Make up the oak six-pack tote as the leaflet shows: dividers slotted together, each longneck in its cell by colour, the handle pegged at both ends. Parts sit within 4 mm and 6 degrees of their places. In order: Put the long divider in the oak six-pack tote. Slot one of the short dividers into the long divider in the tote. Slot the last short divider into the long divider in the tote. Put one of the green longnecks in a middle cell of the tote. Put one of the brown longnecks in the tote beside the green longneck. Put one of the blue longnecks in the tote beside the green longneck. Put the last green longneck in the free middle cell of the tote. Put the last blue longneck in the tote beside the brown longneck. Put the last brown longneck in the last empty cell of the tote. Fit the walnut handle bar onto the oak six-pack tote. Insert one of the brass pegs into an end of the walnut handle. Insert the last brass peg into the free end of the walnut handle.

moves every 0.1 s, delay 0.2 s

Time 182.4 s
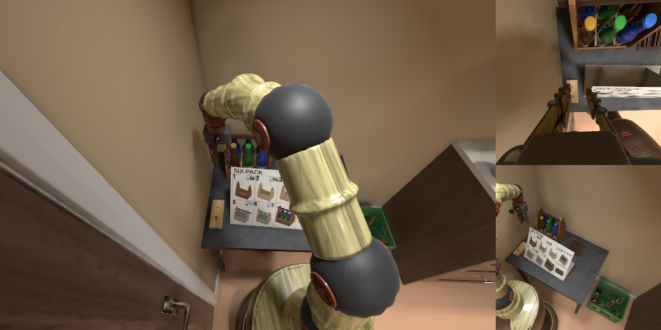C552 R474670387500600501600500496032e518549307

R492542467
R491545471500500500500
R490546473
R490546474
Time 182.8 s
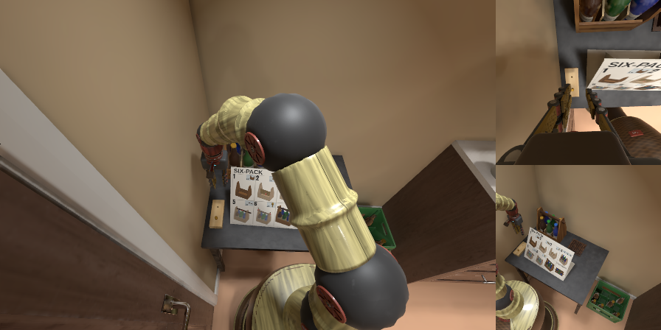C552 R471688371500600500600500496032e515550304

R490547475
R491547476
R494544482
R496538489
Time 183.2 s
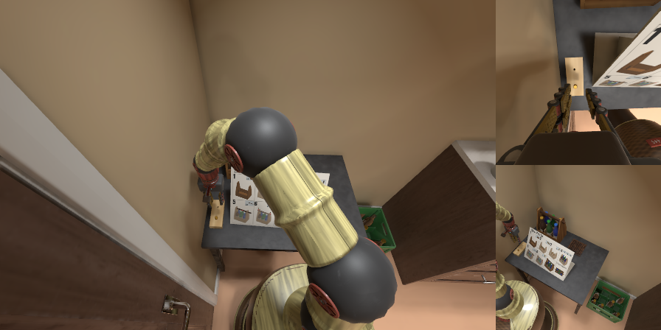C552 R466709361501600500600499496032e507557306

R499528495
R501517498
R501508499
R501502499
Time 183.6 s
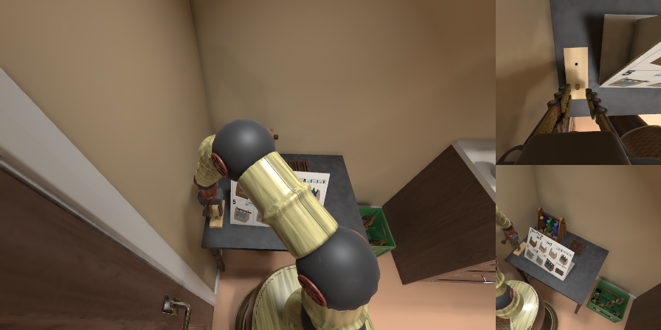C552 R465725356500600500600500496032e501567311

hold
hold
hold
hold
R500499500
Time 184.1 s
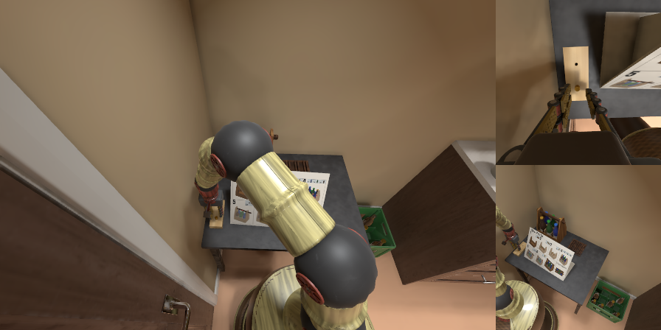C552 R465726356500600500600500496032e500569312

hold
R501498500
hold
hold
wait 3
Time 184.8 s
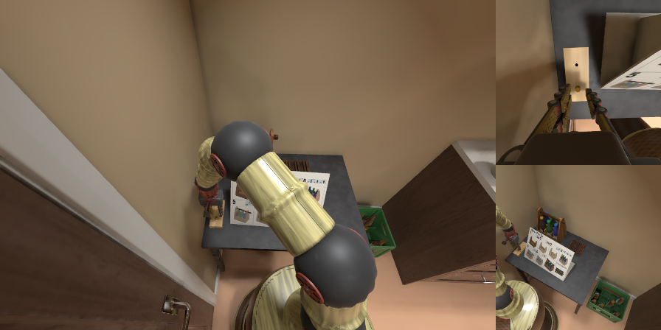C552 R465726357500600500600500496032e500569312

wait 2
R500506498
R500513498500500500487
R500516498
R500512500
R501506499
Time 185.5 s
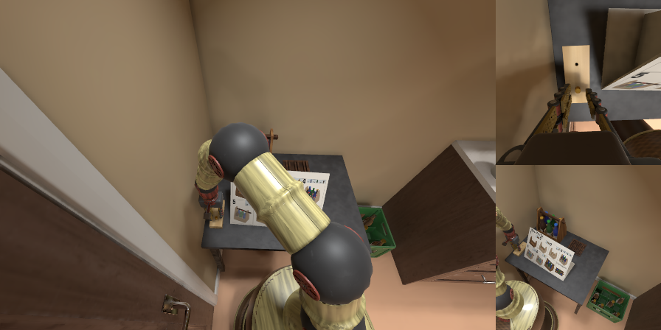C552 R464731357500600500600500496032e499571314

hold
hold
R502498499500500500481
hold
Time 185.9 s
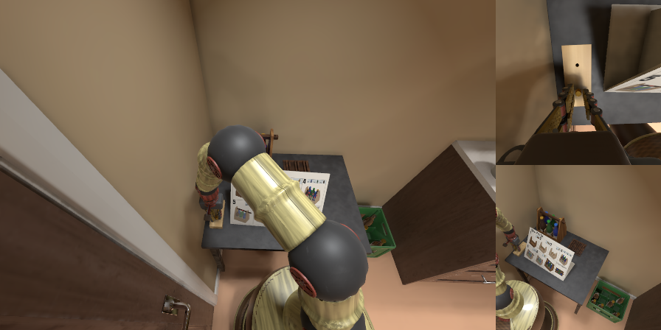C552 R464733356500600500600500496019e498574315

hold
hold
hold
hold
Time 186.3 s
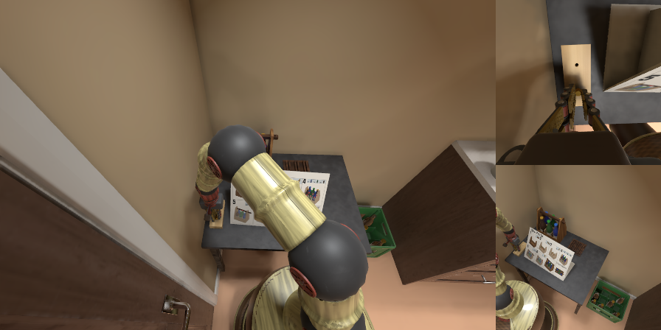C552 R464733356500600500600500496012e498574315

hold
hold
R501486499
R501473500
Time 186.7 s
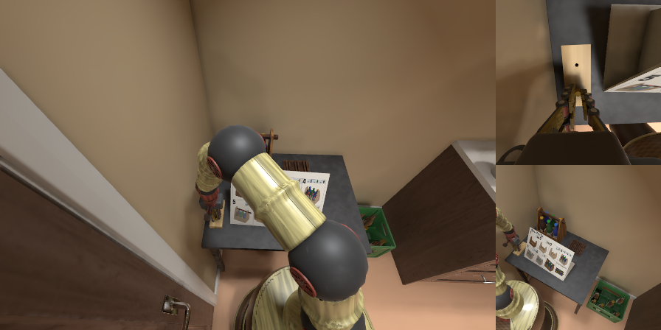C552 R464733356500600500600500496011e498574315

R504460502
R510453505
R517451512
R523454518
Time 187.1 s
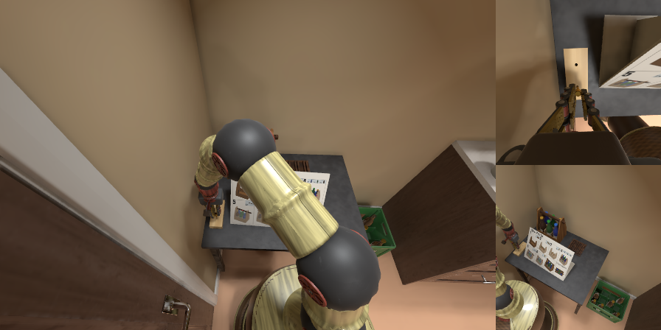C552 R465721357500600500600500496011e501567311

R526456521
R528457521
R528456520
R527456520
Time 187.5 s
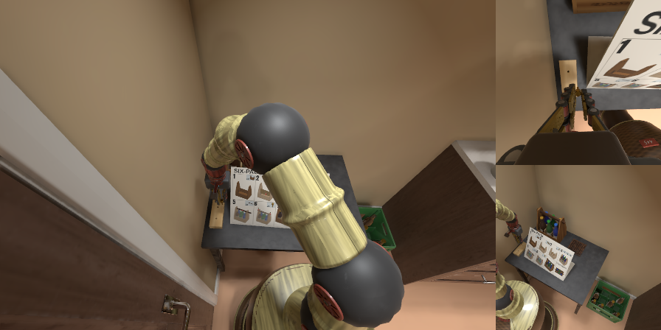C552 R475702365499600500600501496011e512555306

R527456520
R527456521
R528456521
R528456522
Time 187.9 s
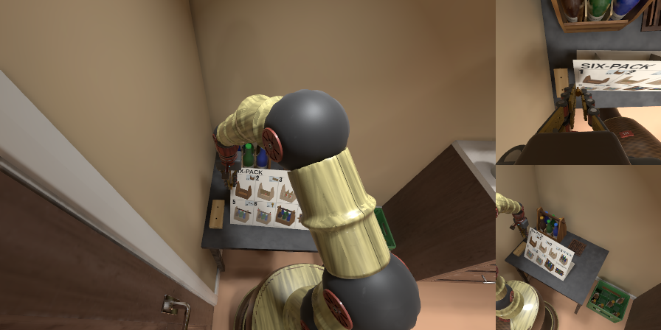C552 R486684373499600500600501496011e521547302

R529459523
R529462526
R530467531
R532472534
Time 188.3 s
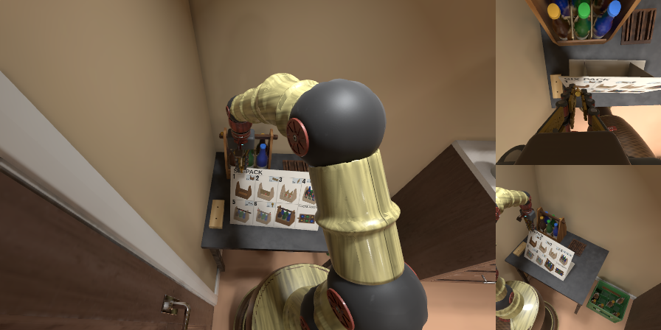C552 R497666383500600500600500496011e528542299

R532479538
R532485541
R531492543
R531495543
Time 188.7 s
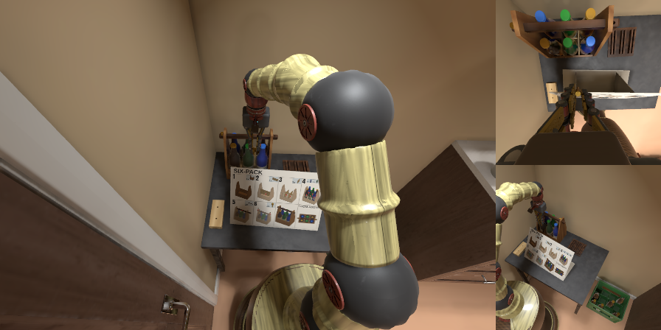C552 R510655399500600499600500496011e533542304

R530498543
R530498544
R529501542
R527503538
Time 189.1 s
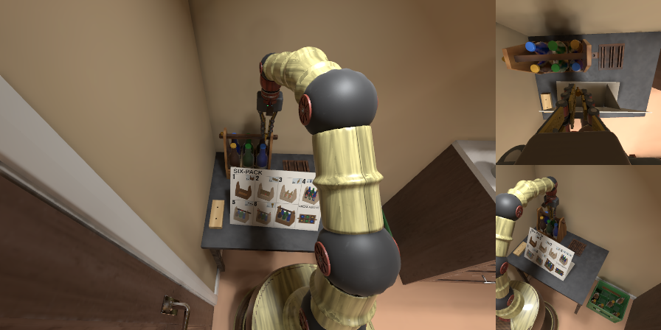C552 R523654417500600499600500496011e536549317

R521509529
R515514520
R507515509
R502512501
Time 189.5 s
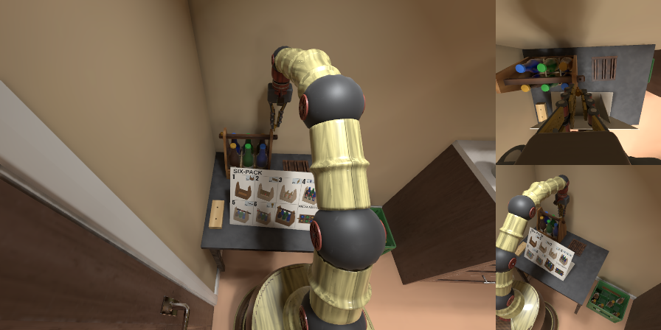C552 R533657432500600499600500496011e540559330

R500507498
R500502498
hold
hold
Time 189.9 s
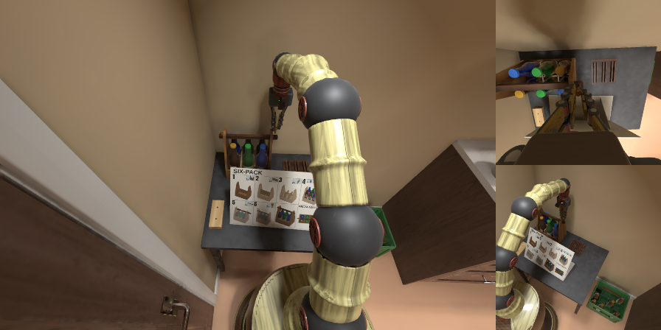C552 R535662434500600500600500496011e541562333

hold
hold
hold
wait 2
R500498498
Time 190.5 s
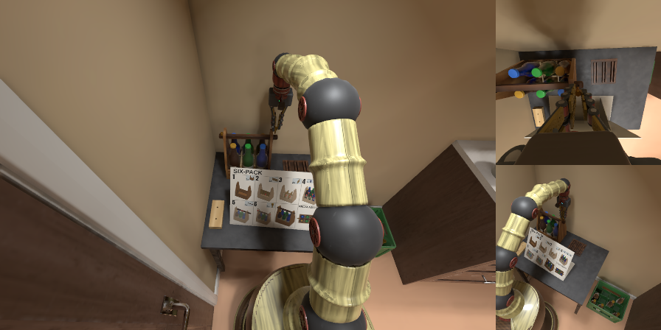C552 R535663434500600500600500496011e541562333

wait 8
R501500499
R501502499
R501503499
R500503500
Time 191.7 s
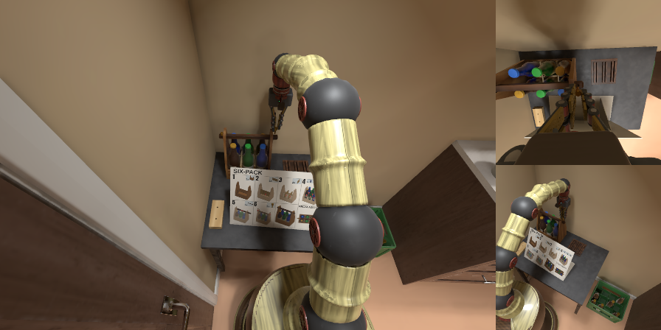C552 R534663434500600500600500496011e541562333

R500503500
R501504499
R501504498
R501504498
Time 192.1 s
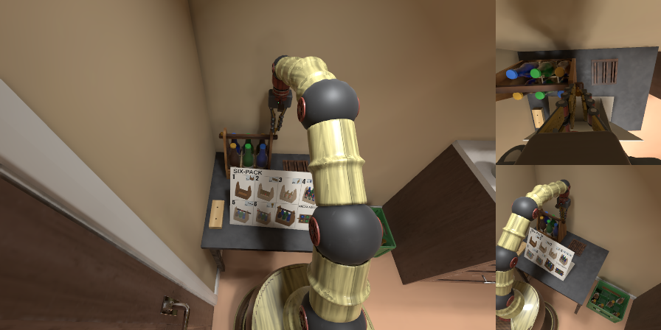C552 R534665434500600500600500496011e540563334

R500503499
R500504499
R500503499
hold
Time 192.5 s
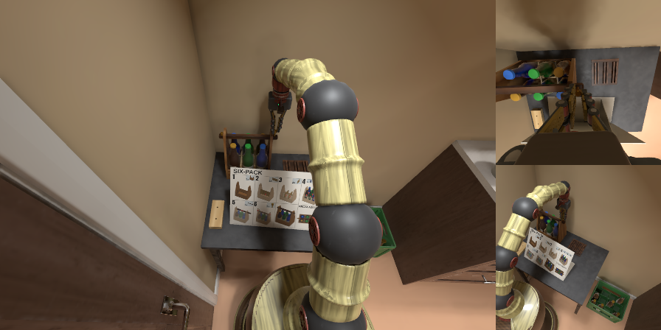C552 R534667434500600500600500496011e540564334

hold
hold
R501498498499500500515
R501498499499500500511
hold
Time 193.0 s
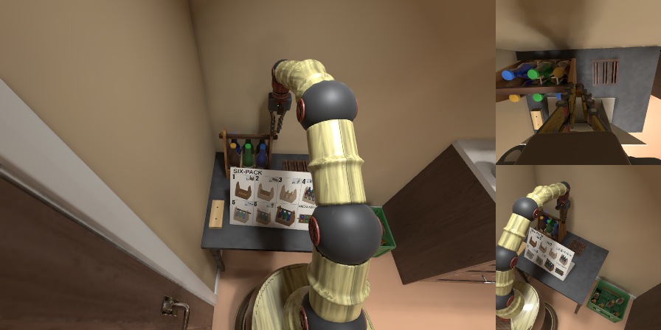C552 R534668434500600500600500496011e540564334

hold
hold
hold
hold
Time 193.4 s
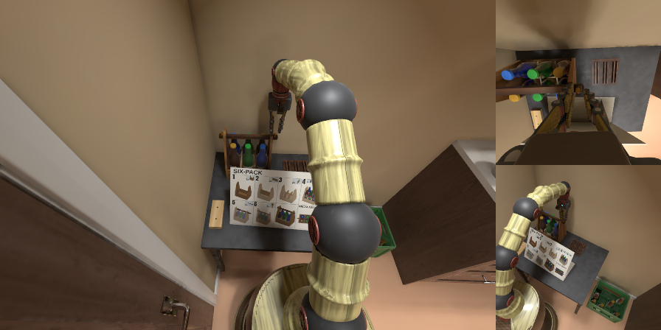C552 R534668434500600499600500496022e540565335

hold
R500489498500500501508
R500478497500500501533
R497468491501500500500
R493466483501500500540
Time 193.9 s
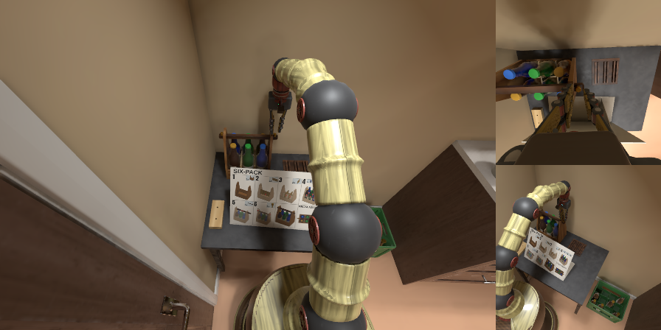C552 R534666434500600499600500496022e541564334

R487467472500500500540
R483473465499500500540
R482479465499499500540
R485483469499500500540
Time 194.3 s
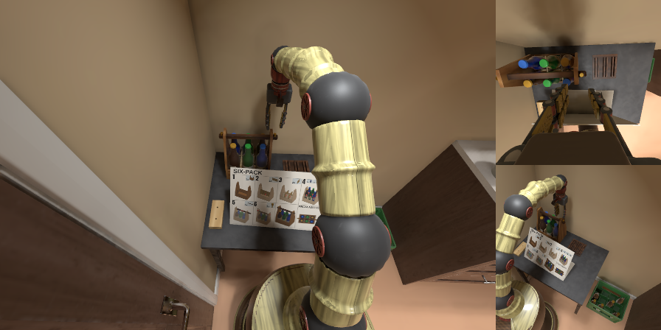C552 R530653426500600500600500496048e539555326

R489487477499500500540
R494491484499500500540
R498496492499500500540
R500498497499500500540
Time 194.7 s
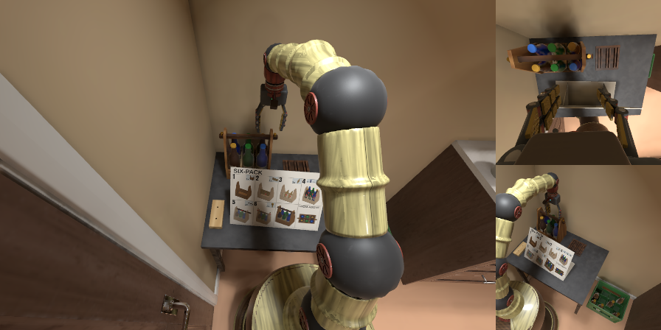C552 R524646415500600500600500497084e538547315

R501499499500500500535
hold
R501498498
hold
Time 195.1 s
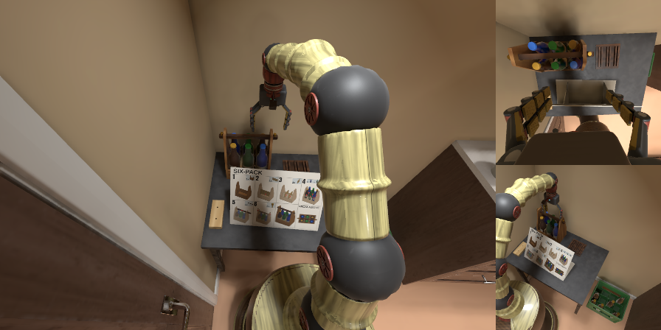C552 R524646413500600499600500497119e537546313

hold
hold
hold
hold
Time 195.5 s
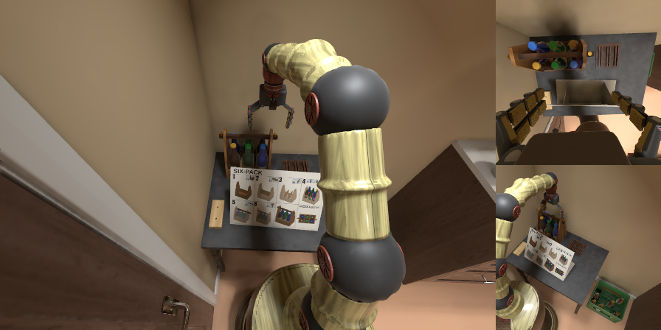C552 R524646413500600500600500497132e537546313

hold
hold
hold
hold
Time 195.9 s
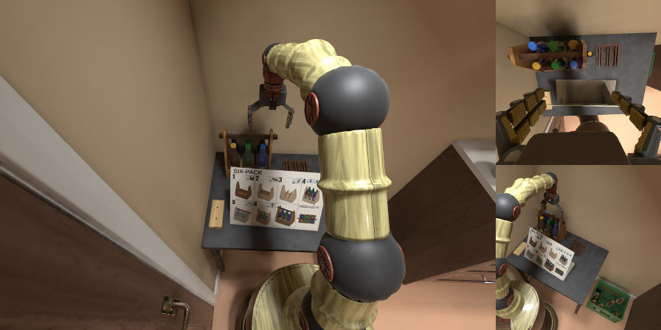C552 R524646413500600499600500497132e537546313

hold
hold
hold
hold
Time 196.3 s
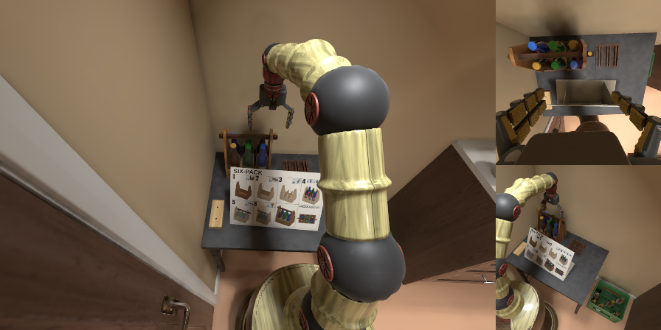C552 R524646413500600499600500497132e537546313

done
